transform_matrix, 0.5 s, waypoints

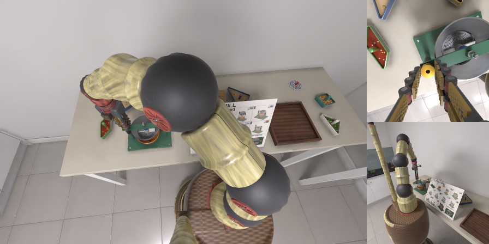R 394 464 188, 0 0 -100, -26 -96 0, 28. Camera 38 192 873, 46 -3 -89, -5 -100 0
matrix: 0.964 -0.265 0.000 0.394 -0.265 -0.964 -0.002 0.464 0.000 0.002 -1.000 0.188; gripper: 0.028

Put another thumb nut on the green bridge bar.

matrix: 0.210 -0.978 -0.003 0.394 -0.978 -0.210 -0.004 0.464 0.004 0.003 -1.000 0.185; gripper: 0.001
